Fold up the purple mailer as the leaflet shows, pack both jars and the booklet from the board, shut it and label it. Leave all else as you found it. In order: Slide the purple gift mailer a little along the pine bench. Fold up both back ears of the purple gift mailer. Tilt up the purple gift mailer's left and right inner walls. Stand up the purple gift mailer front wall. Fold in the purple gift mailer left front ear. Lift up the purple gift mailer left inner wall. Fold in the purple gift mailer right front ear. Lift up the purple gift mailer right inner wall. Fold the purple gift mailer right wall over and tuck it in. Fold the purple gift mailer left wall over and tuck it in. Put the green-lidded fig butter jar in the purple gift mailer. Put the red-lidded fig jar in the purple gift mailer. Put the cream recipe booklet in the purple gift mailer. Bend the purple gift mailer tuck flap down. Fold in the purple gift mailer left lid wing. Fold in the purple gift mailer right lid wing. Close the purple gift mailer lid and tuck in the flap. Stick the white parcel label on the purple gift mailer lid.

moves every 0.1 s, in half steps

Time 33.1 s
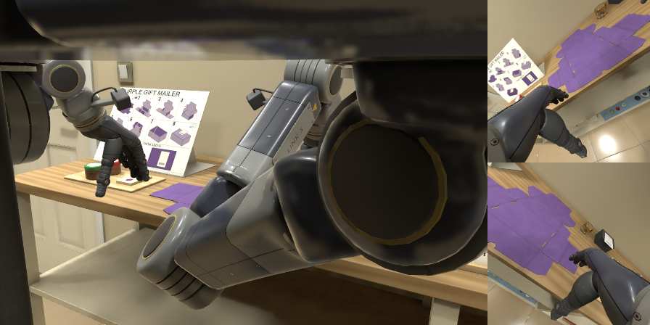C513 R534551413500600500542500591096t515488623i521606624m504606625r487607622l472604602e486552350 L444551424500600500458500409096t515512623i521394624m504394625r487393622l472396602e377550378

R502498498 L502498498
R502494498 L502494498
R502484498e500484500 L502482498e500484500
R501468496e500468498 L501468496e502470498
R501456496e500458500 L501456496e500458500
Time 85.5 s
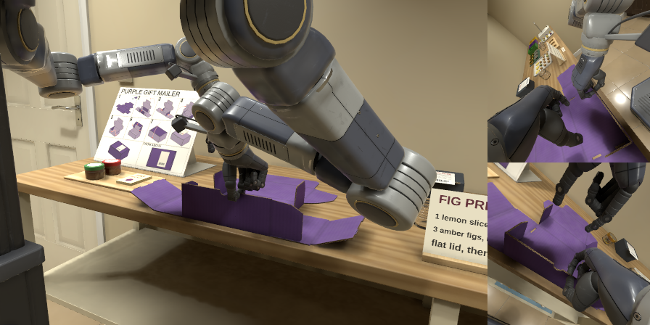C513 R500565436500600501546500589000t518541603i521555605m506545562r490543557l478542551e551535370 L492542460497600501410497544043t515493626i515415627m506456572r490460565l479461559e396502467

Ll500500501
hold
L495498503500500498500
L461494526495500489500
L426490550491500479500
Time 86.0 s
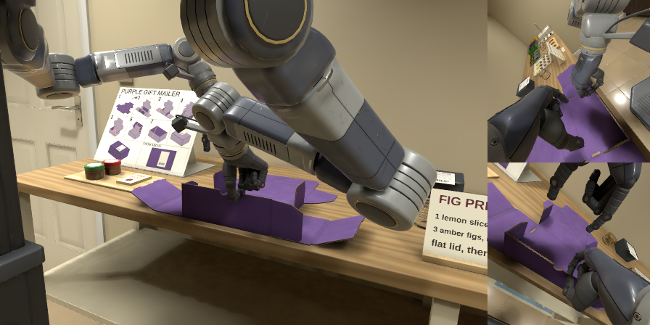C513 R500565436500600501545500589000t518542603i521555605m506545562r490543557l478542551e551535370 L489541463500600500410500544053t515500624i515406625m506457574r490460566l479461560e392504465

L406490563488500476500e415540460
L406490563488500476500e427532460
L409498560489500478500e443534460
L410510556490502482500t500502500i500499500e456532463
L411524552491502486500e468528467
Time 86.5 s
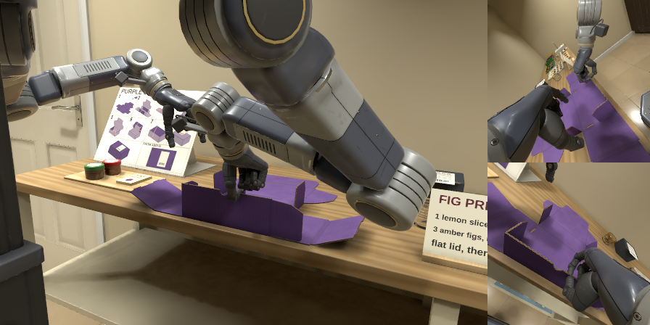C513 R500565436500600501546499589000t518542603i521555605m506545562r490543557l478542551e551535370 L464540479522597489413524543054t515500624i515406625m506457574r490460566l479461560e373514454

L414538547493500487500i500498500e474526469
L423554539496500491500t500501500e483526473
L437566529496500493500e493524481
L463582517497500497500e505528485
L487594505e514530489
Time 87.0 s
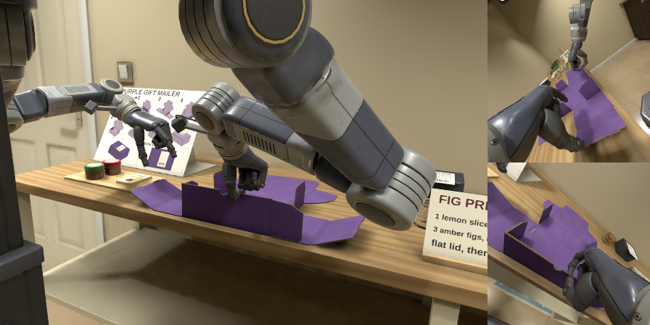C513 R500565436500600501546499589000t518542603i521555605m506545562r490543557l478542551e551535370 L446556488531594485416535541057t515502624i515404625m506457574r490460566l479461560e369522447

L500588500e519528492
L505572497e517522494
L520540489
L537508481
L542490478
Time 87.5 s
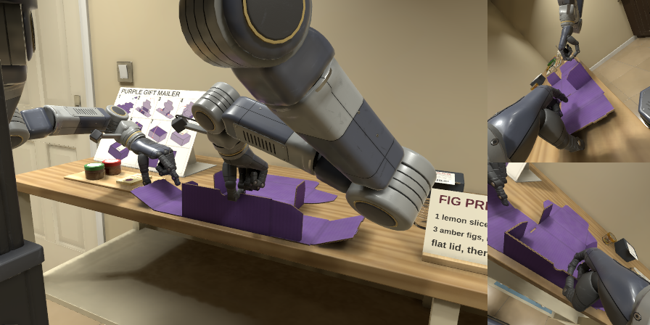C513 R500565436500600501546500589000t518542603i521555605m506545562r490543557l478542551e551535370 L450571487531594485416534542057t515502624i515404625m506457574r490460566l479461560e373528445

L539476481
L535458482
L533444482t500494501e496484511
L533440484t500495501e497480515
L539442481t500495501e504484516
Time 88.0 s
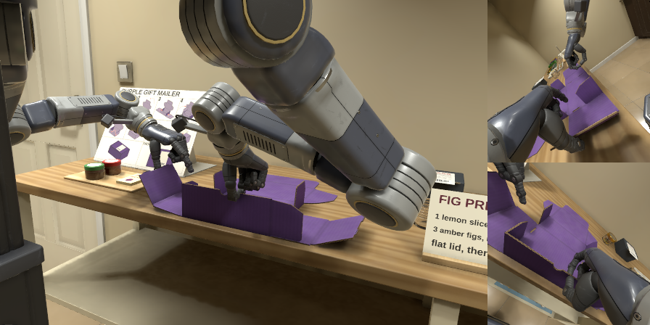C513 R500565436500600501546500589000t518542603i521555605m506545562r490543557l478542551e551535370 L459560482530594485416534542058t515503624i515404625m506457574r490460566l479461560e373525447

L544448477e510488516
L547454475e512488518
L551460474500500498500e516490517
L555466473e523492517
L557472470499500496500e524494517
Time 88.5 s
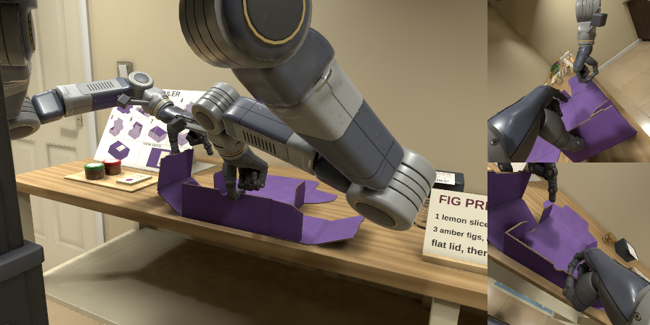C513 R500565436500600501546500589000t518542603i521555605m506545562r490543557l478542551e551535370 L471549476531594485416534542057t515502625i515404625m506457574r490460566l479461560e377522452

L561478469499500494500t499498500
L563488469496500493500
L561494469496500491500
L547486475
L535474482503500503500e520478522
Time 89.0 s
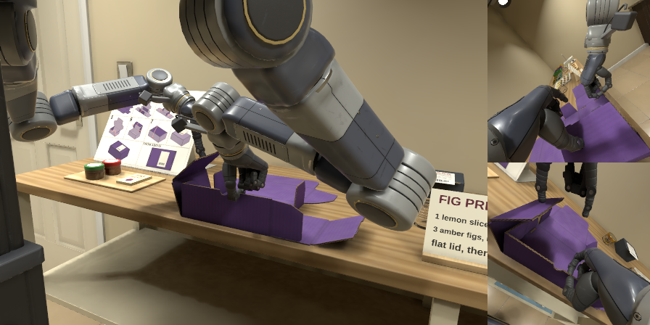C513 R500565436500600501546500589000t518542603i521555605m506545562r490543557l478542551e551535370 L488543467536592482418540541056t515501624i515404625m506457574r490460566l479461560e385523454

L523466486508500519500e517446537
L515468486513500528500t500498500i500502500e522430542
L510486481516500531500t500499500i500501500
L509508475518500533500t500499500i500501500
L508518473518500533500i500501500
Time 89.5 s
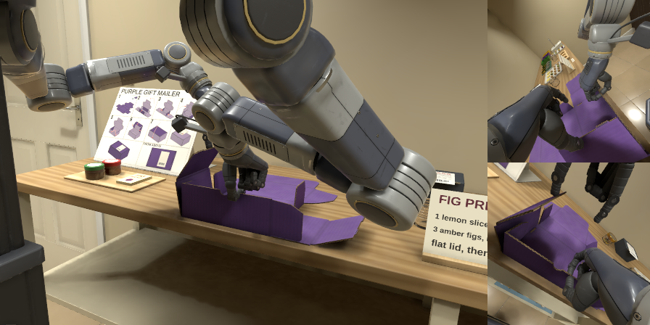C513 R500565436500600501546499589000t518542603i521555605m506545562r490543557l478542551e551535370 L492539463511599494411513544055t514501624i515405625m506457574r490460566l479461560e391507464

L509520475515500529500t501499500
L507514484508500519500
hold
hold
hold
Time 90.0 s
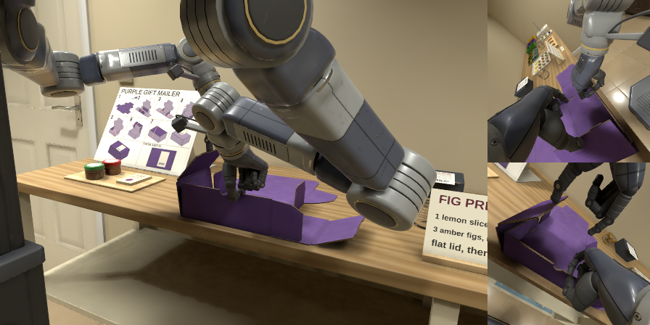C513 R500565436500600501546500589000t518542603i521555605m506545562r490543557l478542551e551535370 L492542460497600502411496545054t514501624i515406625m506457574r490460566l479461560e397502467

hold
Lt502499500
L500502498
hold
Lt501499501
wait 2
Lt500498500
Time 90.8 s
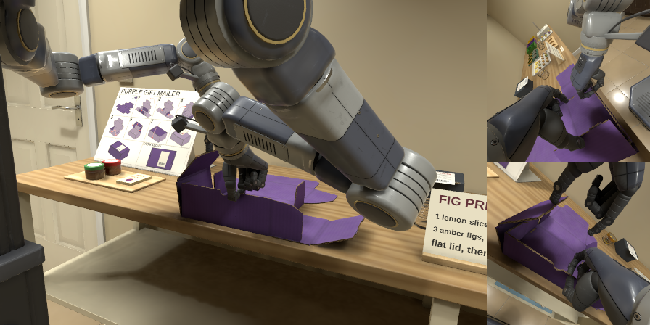C513 R500565436500600501546500589000t518542603i521555605m506545562r490543557l478542551e551535370 L492542460497600501411497545054t516500625i515406625m506457574r490460566l479461560e397502467

L500496500
L503474497e505482505
L507456496t500499500e510470508
L505468497
L502488500t500501500
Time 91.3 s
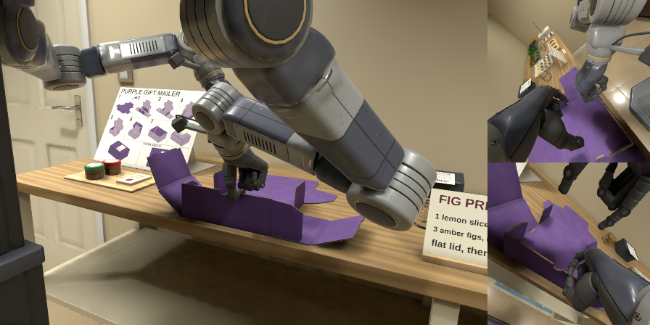C513 R500565436500600501546499589000t518542603i521555605m506545562r490543557l478542551e551535370 L493536460497600501411496545053t516499625i515406625m506457574r490460566l479461560e398498468

hold
hold
hold
hold
L498538500
L498576500
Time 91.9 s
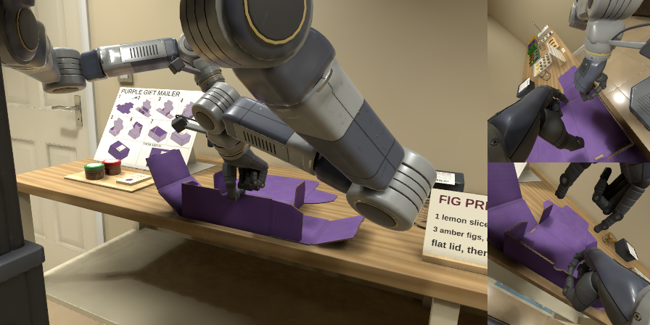C513 R500565436500600501546499589000t518542603i521555605m506545562r490543557l478542551e551535370 L493541460497600501411497545054t516500625i515406625m506457574r490460566l479461560e398500467

L498590499e491544488
L496588501e493540487
L496588501e496546484
L498588499e498544484
L498588500e500542484
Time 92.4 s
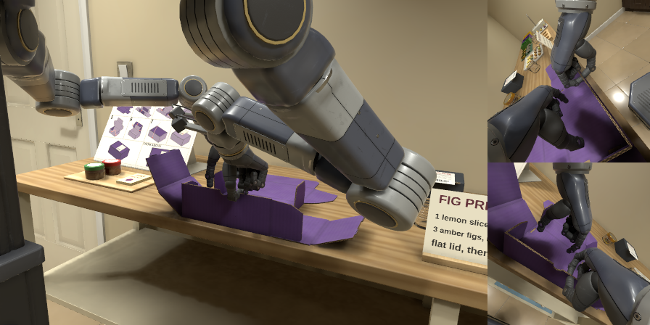C513 R500565436500600501546499589000t518542603i521555605m506545562r490543557l478542551e551535370 L493566460497600501411497545054t516500625i515406625m506457574r490460566l479461560e396512464

L498584500e502540483
L498564499
L498540499
L500528500
L498534500t499500500
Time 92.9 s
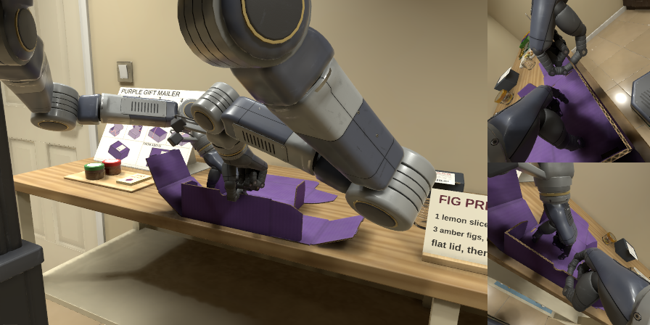C513 R500565436500600501546499589000t518542603i521555605m506545562r490543557l478542551e551535370 L493576460500600500410500545053t516500625i515408625m506457574r490460566l479461560e396519460

L498536500i499498500
hold
Li500496500
Lt500499500
Rt501509496i500490495r500500499 Li500495500
R500510502t501507498i500492497
R500506502t501504499i500495498 Li500494500
R500504502t500502499i499498499
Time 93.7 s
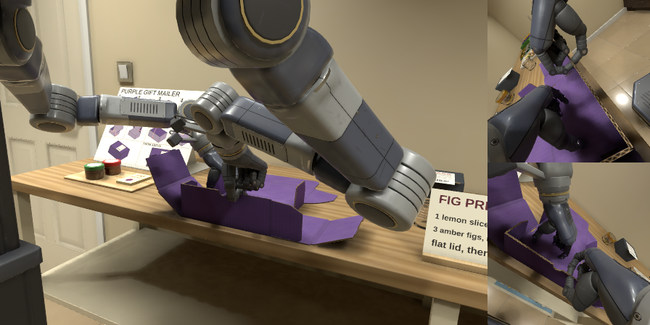C513 R500565435500600501546499589000t518541603i521555606m506545562r490543556l478542551e551535370 L493576460501600500411501545053t515501624i515409626m506457574r490460566l479461560e396520460

R500502502t500500499i500500499r500500501 Lt499499500i499493499
R500498502t500498500i500502500
R500492500t501500500i501500500e504492507 Li499492499
R501482498t500499500i500501500
R504472493t500497500i500503500 Li499492499
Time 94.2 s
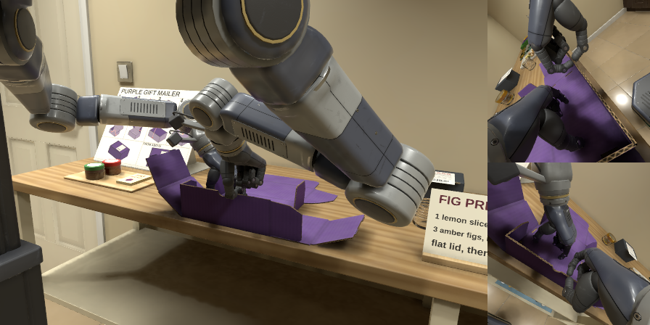C513 R499563435500600500545500589000t518539603i521556606m506545562r490543557l478542551e551534371 L493576460501600500411501545053t516500624i515408626m506457574r490460566l479461560e396520460

R522460480t500491502i499507501m500499505r500498503l500500502
R543452465498500500500i498507501m500499506r500499504l501498505 Li499492498
R551462445493500504500t500494502i498505501m500500506r500500504l500499503e531488450 Lt498500500i499491498
R549480427485500508500t500497501i498502501m500500506r500500504l501498505e530494433
R545490420483498508500m500499505r500499502e523498421
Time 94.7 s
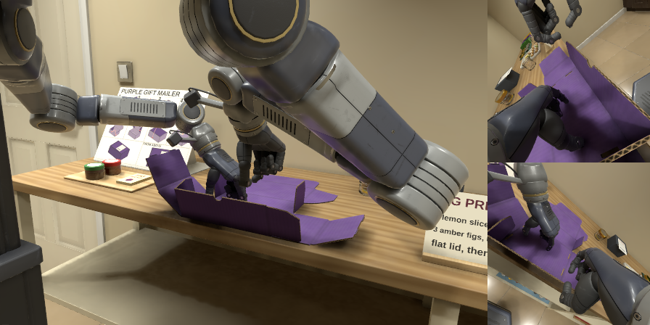C513 R508553422497600495545506589009t517530606i519564607m506544570r490542562l478540556e557532361 L493576460501600500411501545053t516500624i515408626m506457574r490460566l479461560e396520460

R542490418483498508500i499501501m500499504r499500502e516498412
R542492418483500508500r499500502l500500502e522480409 Lt498500500
R539494423483500508500r500500502e534452410 Li499490498
R526496453489500505500e526458445 Li498490498
R511500487r500499501e510484483
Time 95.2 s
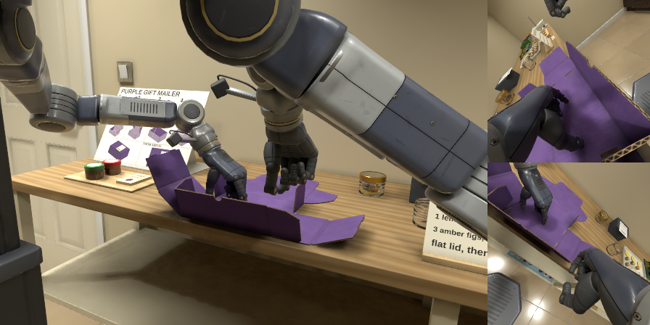C513 R517550402491598483544519588010t518529606i518565608m506543574r490541565l479539560e563525338 L493576460501600500411501545053t515500624i515408626m506457574r490460566l479461560e396520460

Lt498501501
Rr500499501 Li499489498
Li500497499
Lt500493501i501508502r500500499
R501502504 Lt500482500i501520503m500500497r500500497l500500498
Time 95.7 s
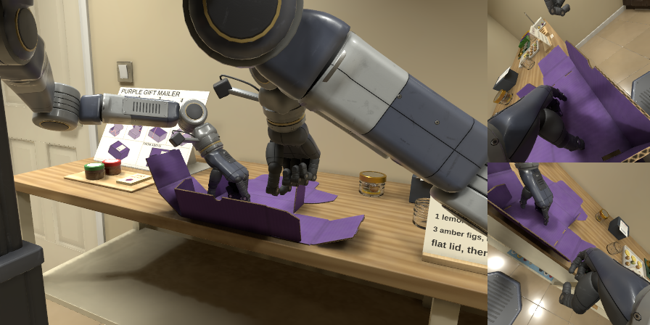C513 R518550401491598482544520588010t518529606i518565608m506543574r490540566l479539560e564525338 L493577460499600501411499545059t515502625i514399624m506457574r490460566l479461560e397519460

R502502508 Lt501471499i502531502
R504502507 Lt501467498i502536501m500500497r500500497l501500497
Lm500500497r500500497
Lt501477499i502529500m500500497r500500497l501499498
Lt501492500i502518500m500500497r500500497l501499498
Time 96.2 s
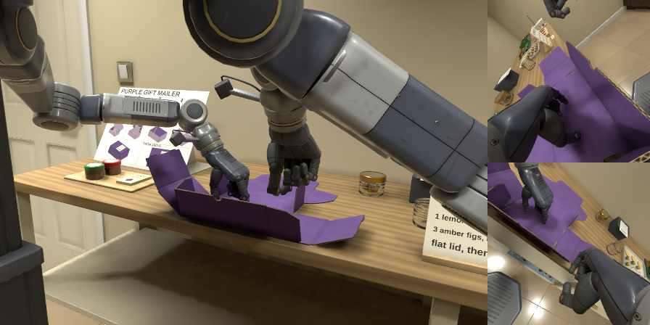C513 R518551402491598482544520587010t518529606i518565608m506543574r490540566l479539560e564525338 L494576459500600501411499545038t514485625i513409626m506456569r490460561l479460556e397519460

Lt501501500i502511500m500500497r500500497l500500498
Rt500497504i499503505m500500503 Lm500500497l500500498
Rt500488513i499515514m499501518r500497509l500500502 Lm500500497r500499497l500500498
Rt502473518i501530516m498520540r499505534l501499522 Lm500500497l500499498
Rt501469513i503532509m498554545r496537553l498520545
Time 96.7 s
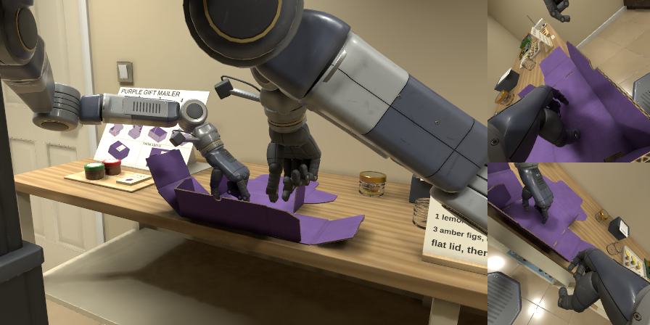C513 R518551402491598482544520587035t518515620i516583623m505546597r490537581l479537567e564525338 L494576460500600501410500545036t515485624i514411625m506456564r490459557l479460552e397519460

Rt498474504i504519502m499553529r498564542l491555541 Lm500499499r500499499l500499499
Rt496486499i503509499m500535508l492559518
Rt497493498i502504499m500518500l496537498
Rm500509499r500512498l501515494 Lr499498499
Rl501507497
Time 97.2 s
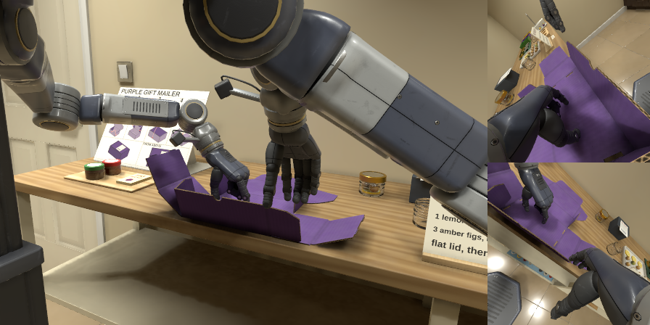C513 R518551402491598482544520588096t515488623i521605624m504605626r487602623l472599605e564525338 L494576460500600501410500544036t515485624i514411625m506455563r490458556l478459551e397520460

Rt500501500i500499500m500500499r500503499 Lt500504501i501506501m500499499
R499508502t500503501i500498501m500499500r500499499 Lt500508501i501503501
R496518501t500504501i500497501m500498500r500500499l500501499 Lt500510501i501501501m500500501r500501501l500500501
R496526501i500497501m500496500r500497500l500498501 Lt500511500i501500500m500501503r500501503l501501502
R496526501t500503500m500499500r500499500l500501500 Lt500512500i501499500m500501505r500501504l501501503
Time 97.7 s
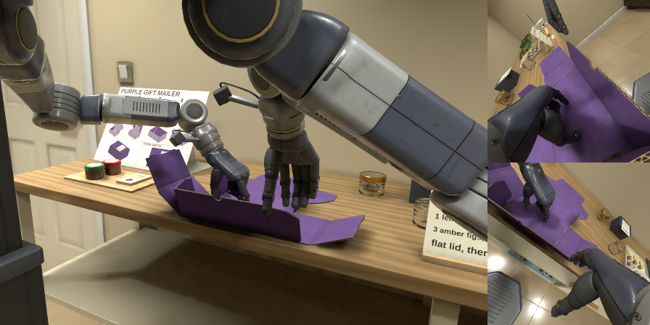C513 R518554402491598482544520587096t515492624i521602625m504603625r487604621l472603603e563526336 L494576460500600501410499544036t515484625i514411626m506455564r490458557l478459552e397519460

R496526501t500502500m500499500r500495500l500497502 Lt500513500i501498500m500501505r500501504l501501503
R498526500t500507502i500496501m500498501r500493500l500494503 Lt500514500m500501504r500501503
R499526502t500504500i500496500m500495500r500496500l500498501 Lm500500503r500501503l500501502
R499526502t500504500i500496500m500495500r500496500l500497501 Li501497500m500500502
R509520512i500498499m500495500r500496500l500499501 Lm500500502r500500502l500500502
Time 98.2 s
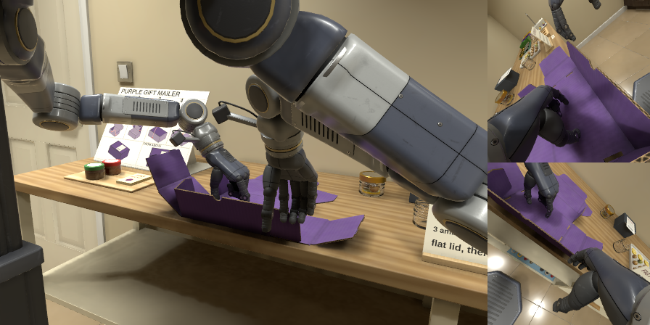C513 R517561401491598482544521587084t515498625i521597626m504598625r487597621l472598605e561527332 L494576460500600501410499544036t515484624i515411625m506456570r490459562l478461556e397519460

R523510529502500500500t500503499i500497499m500495500r500496500l500500501
R529506545505500497500t500504500i500496500m500495500r500495500l500495502 Lm500500501r500500501
R524506552507500496500t500501500i500499500m500499500r500496500l500497501 Lt500514500m500500501
R515508554511498495500t500506500i500496500m500498500r500495500l500494502 Lr500500501
R505508556513500495500t500512500i500493500m500497500r500496500l500497501 Ll501500501
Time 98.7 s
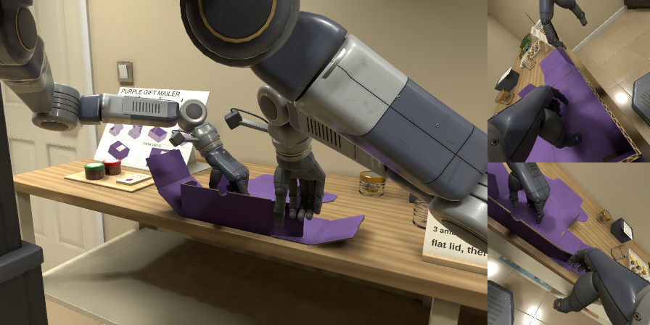C513 R523563412494599488544514589074t515503625i521591626m504592625r487590621l473590609e561527335 L494576460500600501410499544043t515491624i515409625m506456572r490459564l478460558e397519460

R490508556513500493500t500514500i500493500m500496500r500497500e499510541
R480506554513500493500t500516499i500492500m500493500r500495500l500498499e497512548 Lm500500501
R470506548513500495500i500493500m500492500r500495500l499497499e491516549
R463504542509500496500t501512498i501491499m500491499r500494500l499496499e486520553
R466502531505498497500t500505499m500492499
